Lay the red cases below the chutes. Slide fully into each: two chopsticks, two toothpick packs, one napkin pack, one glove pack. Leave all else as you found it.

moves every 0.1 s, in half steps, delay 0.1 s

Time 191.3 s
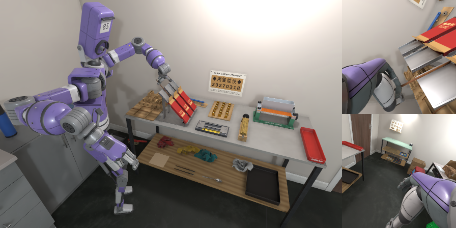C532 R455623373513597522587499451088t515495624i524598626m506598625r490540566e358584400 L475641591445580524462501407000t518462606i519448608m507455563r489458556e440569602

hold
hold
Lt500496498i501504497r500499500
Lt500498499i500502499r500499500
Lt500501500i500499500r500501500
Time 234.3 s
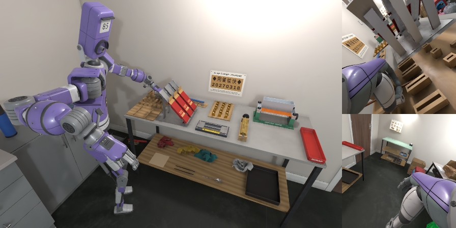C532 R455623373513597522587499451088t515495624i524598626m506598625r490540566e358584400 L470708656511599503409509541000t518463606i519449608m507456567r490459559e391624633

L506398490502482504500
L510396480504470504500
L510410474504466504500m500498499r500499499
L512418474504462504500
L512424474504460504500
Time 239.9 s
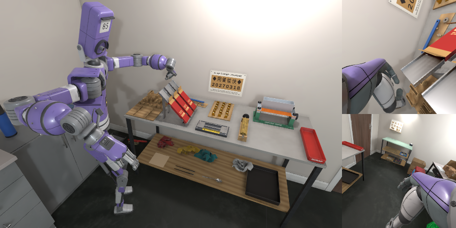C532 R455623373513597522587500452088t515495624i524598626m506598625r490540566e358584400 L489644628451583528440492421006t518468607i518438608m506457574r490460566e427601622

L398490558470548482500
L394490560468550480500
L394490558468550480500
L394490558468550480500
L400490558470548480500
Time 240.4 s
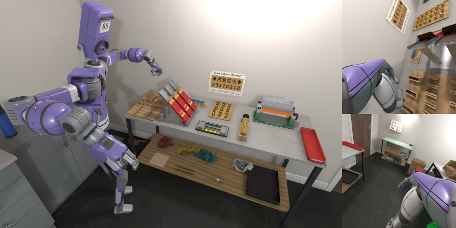C532 R455623373513597522587499452088t515495624i524598626m506598625r490540566e358584400 L463642642478596520410488458006t518468607i518438608m506457574r490460566e378595641

L410490556472544480500e370468472
L426492548476538482500
L448494536484526486500
L464496526490516492500
L484498512494508498500
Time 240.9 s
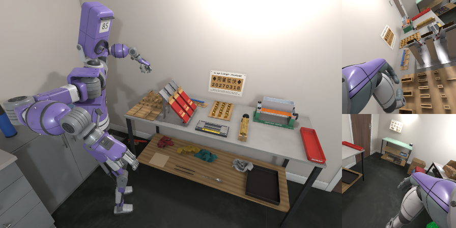C532 R455623373513597522587499451088t515495624i524598626m506598625r490540566e358584400 L441640654499600502400499496006t518468607i518438608m506457574r490460566e346587635

hold
L500502502500500500500
hold
L500500500
B501499500
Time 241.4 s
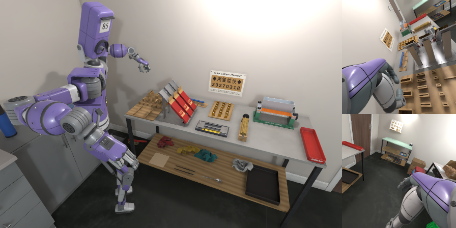C532 R455623373513597522587499451088t515495624i524598626m506598625r490540566e358584400 L439640656500600500400500499006t518468607i518438608m506457574r490460566e345587635

B505497499
B513493498
B521488496
B529483495
B536479494
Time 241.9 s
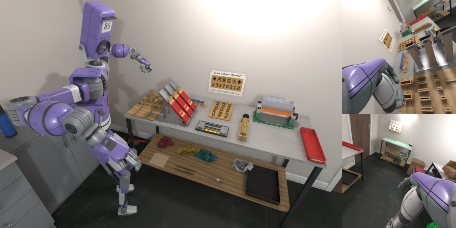C532 R458623371513597522587499451088t515495624i524598626m506598625r490540566e363584399 L443640654501600500400501499006t518469607i518438608m506457574r490460566e351587633

B543475493
B547472492
B551469492
B556467491
B557467490
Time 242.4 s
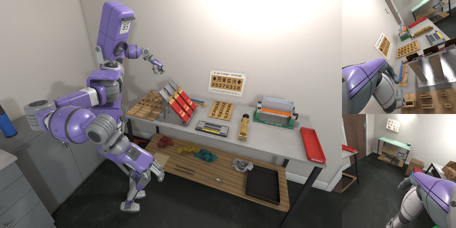C532 R482623359514597522586499448088t515495624i524598626m506598625r490540566e386584390 L475640642500600500400500502006t518468607i518438608m506457574r490460566e381587624

B558466490
B558466490
B558466490
B555467491
B551470492
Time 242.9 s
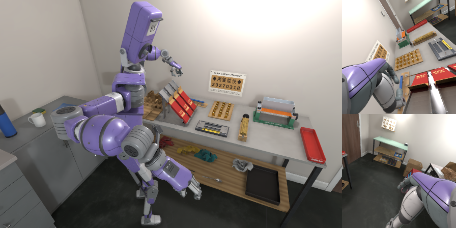C532 R511623343515597521584499445088t515495624i524598626m506598625r490540566e417584377 L516640626500600500400500506006t518468607i518438608m506457574r490460566e420587612

B548472492
B541476493
B536479494
B528484495
B521488496
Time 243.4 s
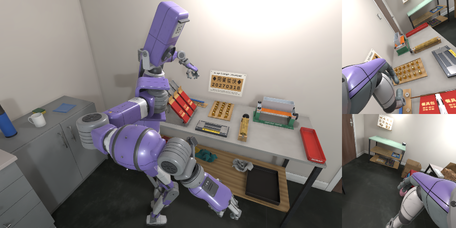C532 R532623331515597521582500443088t515495624i524598626m506598625r490540566e440584367 L544640614500600500400500509006t518468607i518438608m506457574r490460566e450587602

B512492498
hold
hold
hold
hold
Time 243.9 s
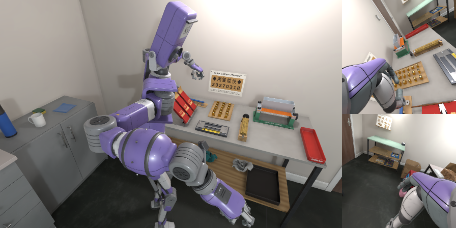C532 R539623326515597521582500442088t515495624i524598626m506598625r490540566e445584364 L554640609500600500400500510006t518468607i518438608m506457574r490460566e457587599

hold
hold
hold
hold
L504520504498504504500
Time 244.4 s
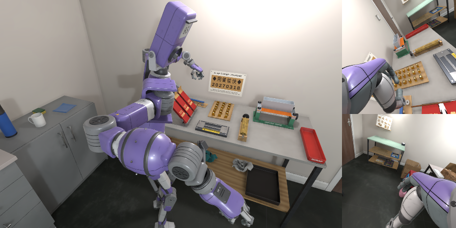C532 R539623326515597521582500442088t515495624i524598626m506598625r490540566e445584364 L553640609500600500400500510006t518468607i518438608m506457574r490460566e457587599

L508542506496508508500
L512568512494512512500
L516586516492514514500
L518596516492516516500
L520602516492518518500
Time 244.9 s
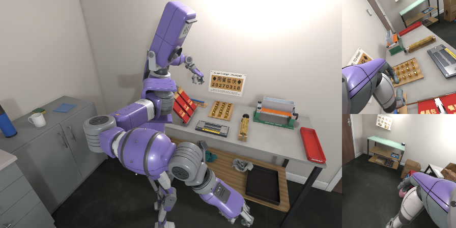C532 R539623326515597521582500442088t515495624i524598626m506598625r490540566e445584364 L555651611493600496402494517006t518468607i518438608m506457574r490460566e467590601

L520606518492518518500
L520604516492518518500
L516602514494516516500
L510594514496512512500
L504580512498508508500
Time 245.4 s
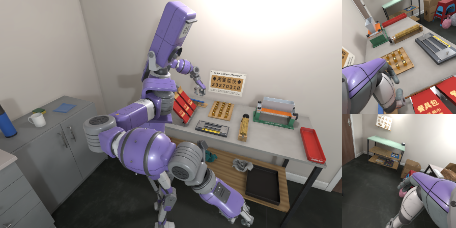C532 R539623326515597521582499442088t515495624i524598626m506598625r490540566e445584364 L560680615475596490408480534006t518468607i518438608m506457574r490460566e493601601

L500570506498504504500
L498554504
L496540504
L498522502502500500500
hold
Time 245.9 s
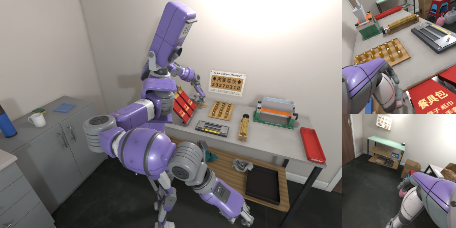C532 R539623326515597521582499442088t515495624i524598626m506598625r490540566e445584364 L560700617470595489411476540006t518468607i518438608m506457574r490460566e504613596

hold
hold
L500510502
L498520504
L498524502
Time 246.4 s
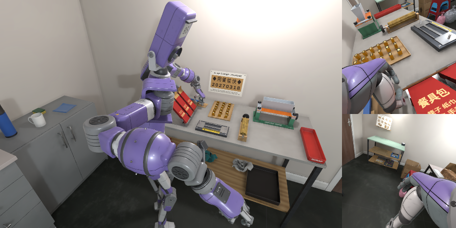C532 R539623326515597521582499442088t515495624i524598626m506598625r490540566e445584364 L559702617470595490411476540006t518468607i518438608m506457574r490460566e505614595

L500524502
L500524502
L500520502
L498512502
hold
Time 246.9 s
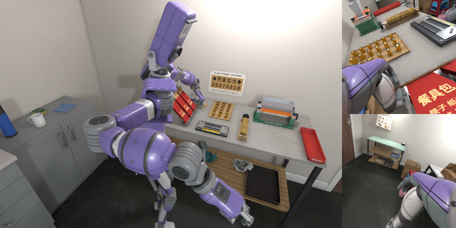C532 R539623326515597521582499442088t515495624i524598626m506598625r490540566e445584364 L559708618470595490411476540006t518468607i518438608m506457574r490460566e509620591

hold
hold
Lt500495500i501506500
L502500500
Li501506500
Li501506499
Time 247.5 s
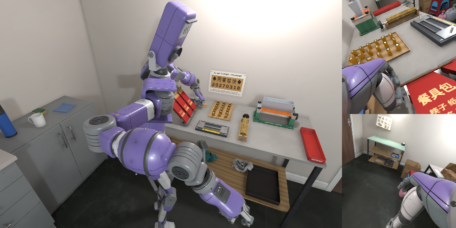C532 R539623326515597521582499442088t515495624i524598626m506598625r490540566e445584364 L559708618470595490411476540000t518464607i519443609m506457574r490460566e510620591

Li501506499
Lt500498499i500504499
Lt500500499i500502499
Lt500497497i500503497m500500498r500500498
Lt501496497i501505497m500500497r500500497
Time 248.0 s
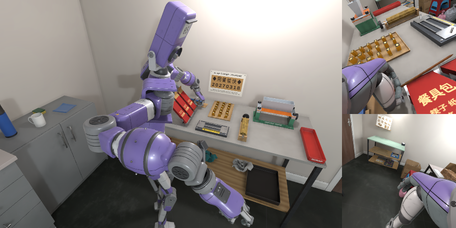C532 R539623326515597521582499442088t515495624i524598626m506598625r490540566e445584364 L559708618470595490411476540000t518463606i519448608m506457574r490460566e510620591

Lt501494497i501506497m500500497
L500496500m500500497r500500497
L502486498m500500497r500500497
L502472498m500500497
L502456500m500500497r500499497
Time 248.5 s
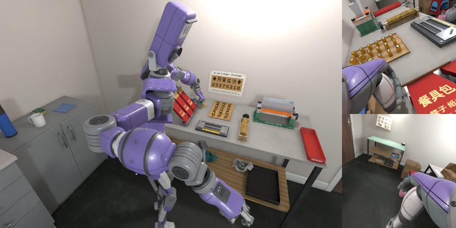C532 R539623326515597521582500442088t515495624i524598626m506598625r490540566e445584364 L560707618470595490411476540000t518463606i519449608m506456569r490459561e509619592

L502448500e478454522
L502452498i501506496m500500497r500499497
L502464498
L500484498
L500496500t500495498m500499498r500499499
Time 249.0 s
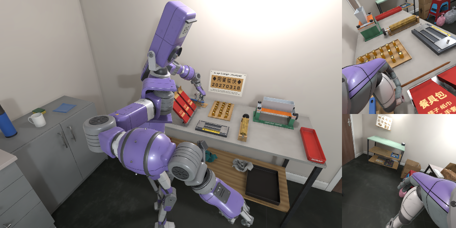C532 R539623326515597521582500442088t515495624i524598626m506598625r490540566e445584364 L560695617470595490411476540000t518463606i519449608m506456565r490458557e503609597

hold
hold
hold
L496478504500488496500
L488452508500476490500
L478422512502462484500
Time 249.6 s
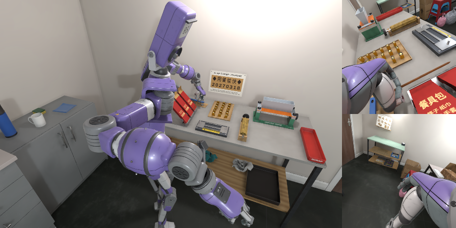C532 R539623326515597521582500442088t515495624i524598626m506598625r490540566e445584364 L560693618471595489410477537000t518463606i519449608m506455563r490457556e501607598

L470402512502450480500
L460388516504444478500
L450388516508442482500
L440394514510442488500
L432402516512446496500e396434468
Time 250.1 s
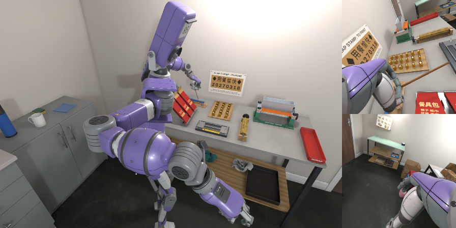C532 R539623326515597521582499442088t515495624i524598626m506598625r490540566e445584364 L551667622494599486401493491000t518463606i519449608m506455563r490457556e468589601

L420406518516446504500e410430460
L414414520518448510500
L414420520518452512500
L412424522518452512500
L408430524520452516500
